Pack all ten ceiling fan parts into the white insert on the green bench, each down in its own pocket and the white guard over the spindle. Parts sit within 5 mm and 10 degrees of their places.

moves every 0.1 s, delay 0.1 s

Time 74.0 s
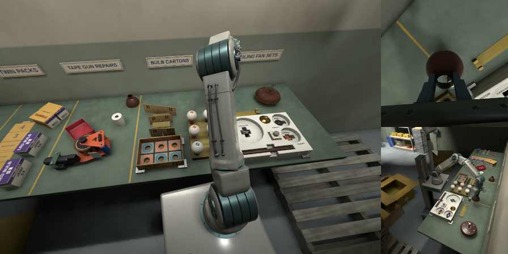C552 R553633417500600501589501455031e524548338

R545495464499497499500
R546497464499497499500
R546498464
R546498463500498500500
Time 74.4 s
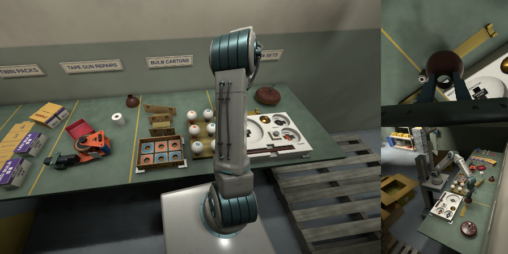C552 R570631404500600500591500458031e529543332

R545498464500498500500
R545498464500497500500
R545498464
R546498464500498500500e517494491
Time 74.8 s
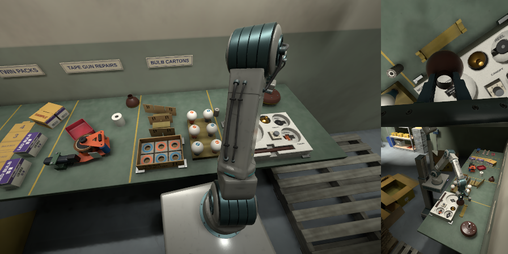C552 R591630387500600500592500461031e540537324

R546497465500498500500
R545498465500497500500
R545498464500497499500
R546498464
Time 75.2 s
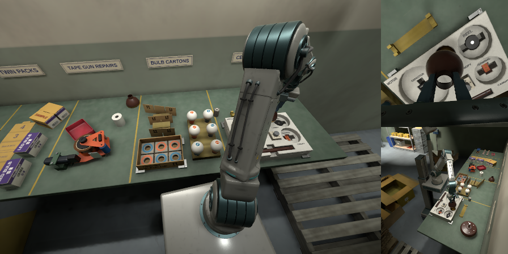C552 R610630373500600500594500465031e547535321

R545498464500498500500
R544499465
R538505470500499500500
R530513477
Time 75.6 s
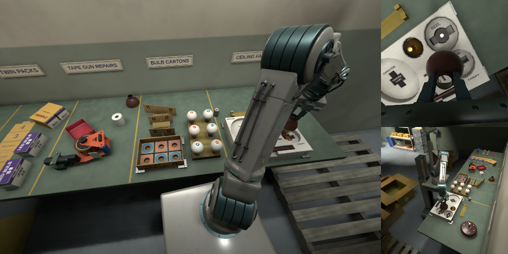C552 R626629360499600500594501466031e555536319

R518520486
R509521493
R503514498
hold
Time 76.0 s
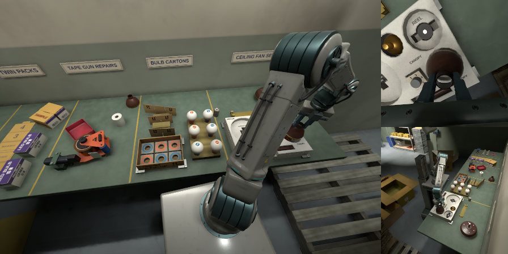C552 R633637355499600500594501467031e562539320

hold
hold
hold
R499505499
R499509499
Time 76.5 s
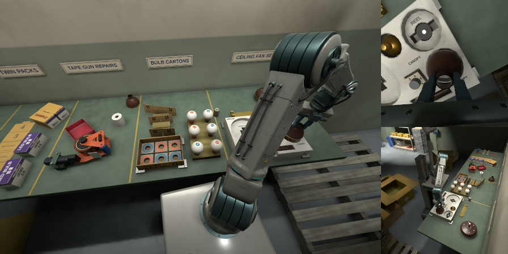C552 R633638355500600500594500467031e562539321

R499512499
R499512500
R499512500
R500511500
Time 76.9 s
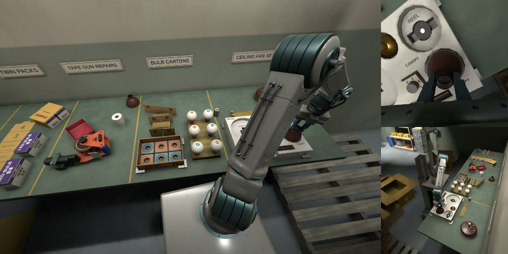C552 R632643355500600500594500467031e563540322

R500511500
R500509500
R500506500
hold
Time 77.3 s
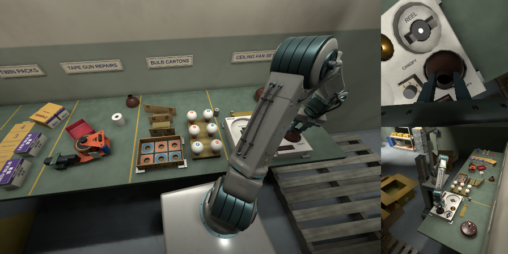C552 R632646355500600500594500467031e564542323

hold
R500502500500500500514
hold
hold
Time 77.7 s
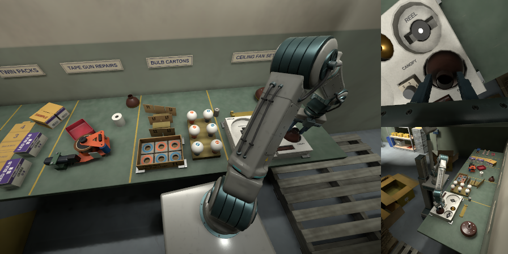C552 R632647355500600500594500467045e564542323

hold
R500494499
R500486500
R494476501
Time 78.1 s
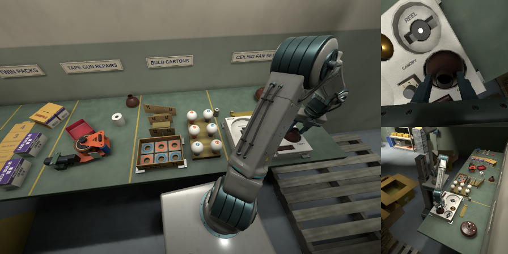C552 R633646354500600500594500467045e564542323

R485471504
R471472509500499500500e474485489
R457480513500498500500
R448488516501498500500
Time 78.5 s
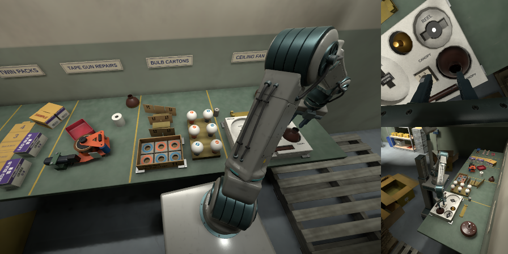C552 R624635357500600501595500467045e557536319

R445495517501497499500
R445499517502496499505
R444502518502495500500
R444502518503495500500
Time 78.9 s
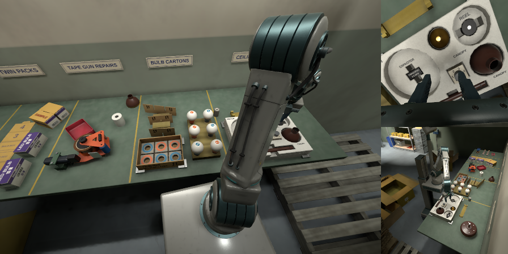C552 R602633364501600503596500472050e545530312

R444502518504494499500
R444502518504493499500
R444501518504493500500
R444501518504494500500
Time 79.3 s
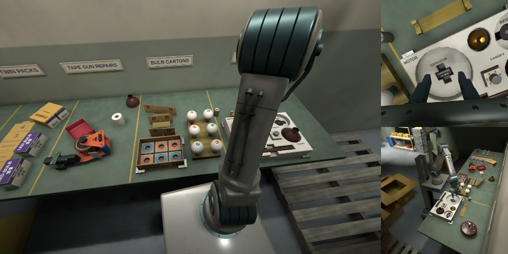C552 R576634372502600509598500482050e535526305

R444502518504494500500
R444502518504493500500
R444502518504493500500
R444501518504493499500
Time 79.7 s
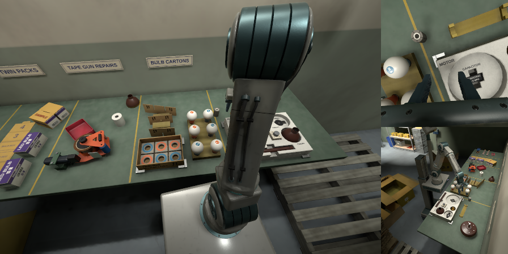C552 R552634380501599515600500491050e529525302

R444501517504494500500e481502502
R444502518504494500500
R444502518504493500500
R444501518504493500500
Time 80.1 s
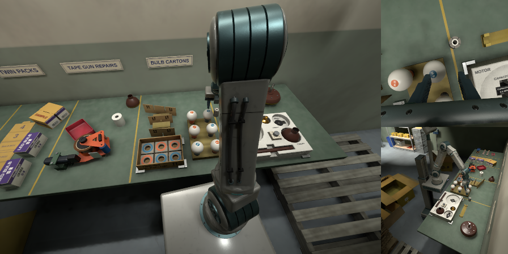C552 R532635386501598520600500499050e523526303

R445501518504493501500
R444501519504493501500
R444501518504494501500
R444502518504494500500
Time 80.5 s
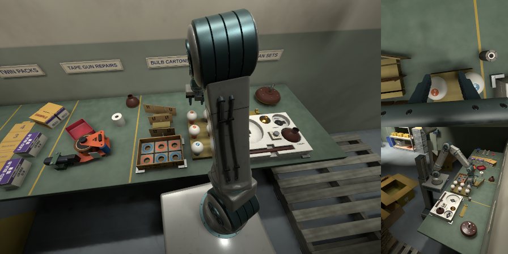C552 R506636394498597526600500510050e514529306

R444502518504493500500
R443501518504493501500
R444501518504493501500
R444501517505493501500
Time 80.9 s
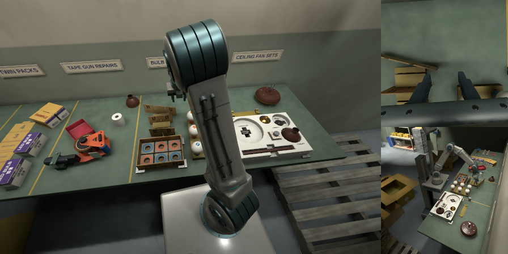C552 R485636401495595530598500518050e507533310

R444501518505493501500
R444501518504494502500
R443501518504494502500
R443502518504494502500
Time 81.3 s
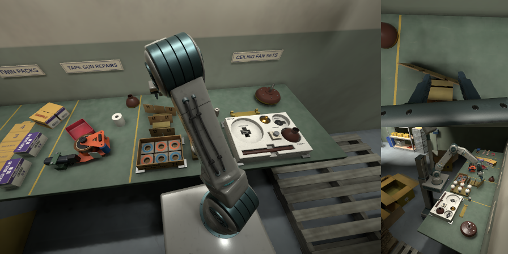C552 R459637409490593535596500528050e494541315

R443501517504493501500
R444501518503494501500
R444501518503495501500e472531512
R444502518503496501500e471535513
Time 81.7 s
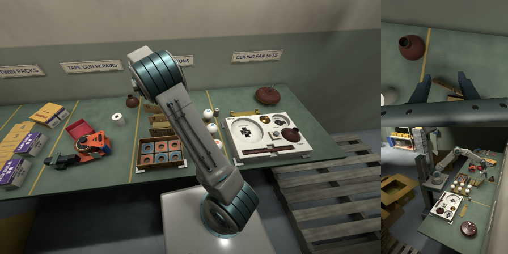C552 R435637416486591538593500536050e483552321

R444502517503497501500e473539515
R449505516502498501500e477541517
R457511513501498501500e480542516
R470517510
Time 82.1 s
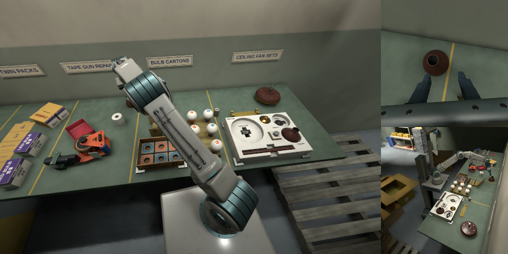C552 R414640422484590540592499539050e473570327

R483522506
R494518503
R498509501
hold
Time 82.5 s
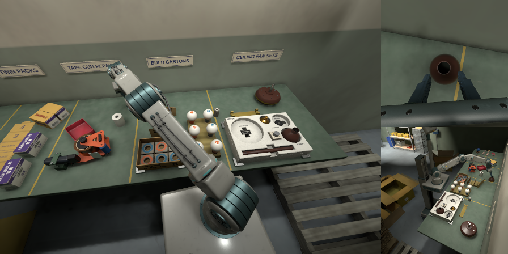C552 R410647424483590540592500540050e470577330

hold
hold
R499505503500500500497
R498510507500500500496
R497515510
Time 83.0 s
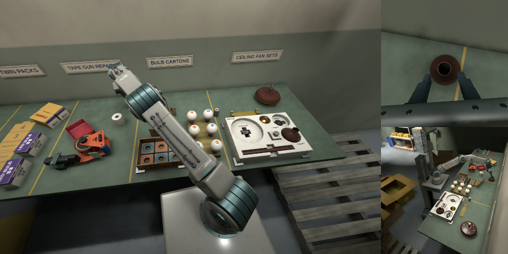C552 R409649425483590540592500540046e470580331

R497515510500500501497
R497513508
R498509506501500500497
R498505503
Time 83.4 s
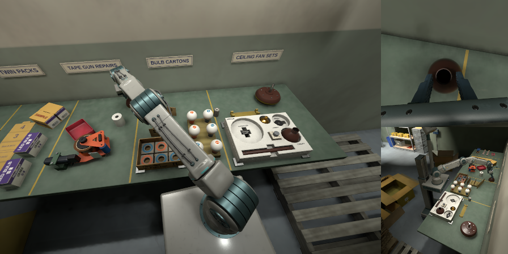C552 R408655428483590540592500540040e470587335

R500502501500500500497
R500501500
R501500500500500500497
hold
